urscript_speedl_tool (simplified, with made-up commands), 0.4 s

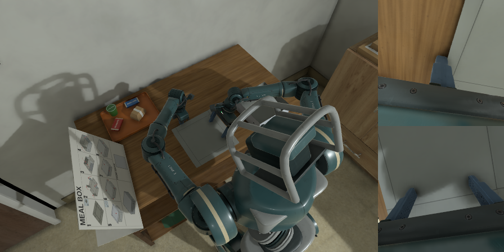R 61 1060 679, -37 90 -22, -50 0 86, 100. L -122 1062 722, 0 100 0, 51 0 -86, 0. Base. Camera 1075, -6 83 55, 100 8 0

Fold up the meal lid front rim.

right: speedl(in_tool([0.000, 0.000, 0.000, 0.00, 0.00, 0.00]), a=5)
right: rq_move(23)
left: speedl(in_tool([0.001, 0.025, -0.032, 0.01, -0.02, 0.00]), a=5)
left: rq_move(255)
set_base([0.000, 0.000, 0.000])
